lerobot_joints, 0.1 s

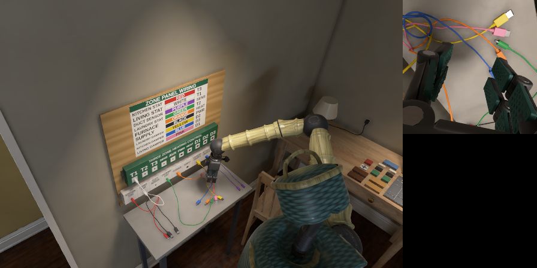R joints 112 26 55 101 -74 -59 -3, 745 -24 150, 4 7 -100, -93 36 -1, 54. Torso joints 677. Camera -235 454 1332, 72 -29 -63, -34 -94 5
{"j1.pos": 112.3, "j2.pos": 25.6, "j3.pos": 55.3, "j4.pos": 101.3, "j5.pos": -73.6, "j6.pos": -58.6, "j7.pos": -3.5, "grip.pos": 48, "t1.pos": 676.9}

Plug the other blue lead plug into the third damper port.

{"j1.pos": 109.3, "j2.pos": 23.0, "j3.pos": 57.5, "j4.pos": 101.3, "j5.pos": -74.6, "j6.pos": -59.7, "j7.pos": -21.3, "grip.pos": 48, "t1.pos": 676.7}
